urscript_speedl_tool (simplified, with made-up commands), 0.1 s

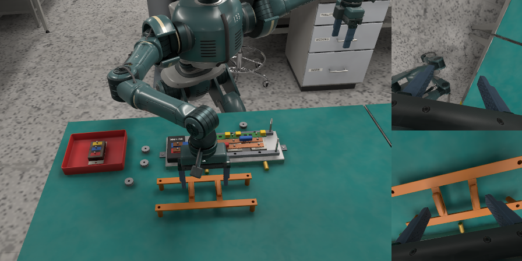R -7 705 579, 0 100 0, -100 0 -4, 101. L 484 573 1095, -3 100 -1, 11 -1 -99, 80. Base. Camera 780, -3 67 74, 100 4 0

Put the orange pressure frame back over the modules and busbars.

right: speedl(in_tool([0.001, 0.000, 0.031, 0.00, 0.00, 0.00]), a=5)
right: rq_move(22)
left: speedl(in_tool([0.000, 0.000, 0.000, 0.00, 0.00, 0.00]), a=5)
left: rq_move(69)
set_base([0.000, 0.000, 0.00])
